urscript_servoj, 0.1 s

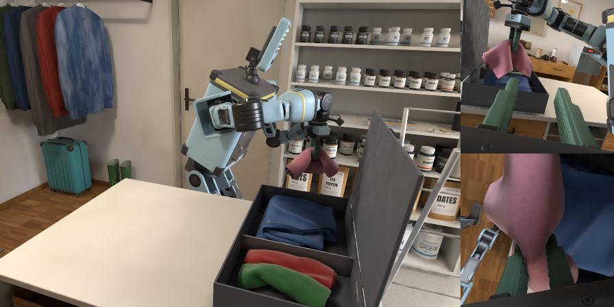R joints 132 52 -96 110 -77 94 21, 459 -250 1070, 2 -1 -100, 61 -80 2, 19. L joints 28 32 7 116 -50 78 -60, 382 196 1063, -2 -99 16, -100 2 0, 40. Torso joints 439. Base. Camera 610 -1385 1467, -38 86 -35, 91 42 4
servoj([2.2987, 0.9026, -1.6688, 1.9275, -1.3437, 1.6469, 0.3722]) # right
rq_move(212) # right
servoj([0.4927, 0.5506, 0.1144, 2.0204, -0.8785, 1.3699, -1.0552]) # left
rq_move(162) # left
set_torso([0.439])
set_base([0.000, 0.000, 0.0000])

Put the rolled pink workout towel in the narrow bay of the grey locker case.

servoj([2.3004, 0.9560, -1.6727, 1.9204, -1.3650, 1.6738, 0.3464]) # right
rq_move(219) # right
set_base([0.000, 0.000, -0.0002])
